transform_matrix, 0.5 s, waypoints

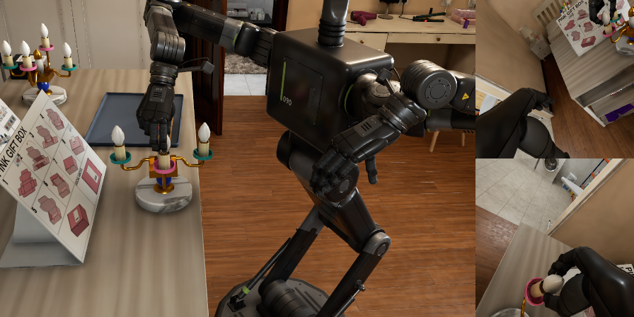R 417 -72 1103, -2 -4 -100, 66 75 -4, 26, tips 15 26 124, 24 67 125, 6 66 125, -10 42 57, -22 41 52. L 236 341 1183, 1 0 -100, -94 34 -1, 96, tips 15 12 123, 21 -106 124, 4 -106 125, -13 -107 122, -28 -104 102. Base. Camera 800 811 1652, -48 -70 -52, -84 54 5
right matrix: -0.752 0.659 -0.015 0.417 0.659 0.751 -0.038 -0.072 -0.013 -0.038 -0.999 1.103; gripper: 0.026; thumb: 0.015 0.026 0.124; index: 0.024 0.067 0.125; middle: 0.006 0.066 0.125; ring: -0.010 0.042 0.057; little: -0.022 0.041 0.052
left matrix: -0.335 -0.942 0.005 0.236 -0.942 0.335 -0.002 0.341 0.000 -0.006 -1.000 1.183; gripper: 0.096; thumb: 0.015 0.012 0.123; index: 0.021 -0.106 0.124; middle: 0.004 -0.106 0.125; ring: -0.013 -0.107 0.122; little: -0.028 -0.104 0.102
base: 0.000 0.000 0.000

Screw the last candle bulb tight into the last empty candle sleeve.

right matrix: 0.112 0.993 -0.020 0.418 0.993 -0.113 -0.036 -0.071 -0.038 -0.016 -0.999 1.102; gripper: 0.011; thumb: 0.016 0.037 0.121; index: 0.023 0.062 0.124; middle: 0.006 0.060 0.123; ring: -0.011 0.043 0.056; little: -0.022 0.042 0.051
left matrix: -0.335 -0.942 0.004 0.236 -0.942 0.335 -0.001 0.341 0.000 -0.005 -1.000 1.183
